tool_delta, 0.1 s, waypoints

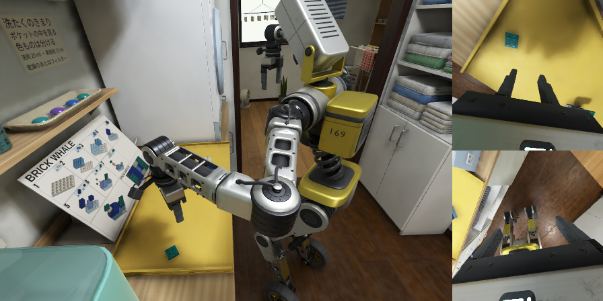R 193 281 1003, 0 100 0, 67 0 74, 110. L -174 471 426, 0 100 0, -52 0 85, 44. Base. Camera 571, -3 53 84, 100 6 0

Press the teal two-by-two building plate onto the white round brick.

R500501500 L550449538500500499501 B500500500
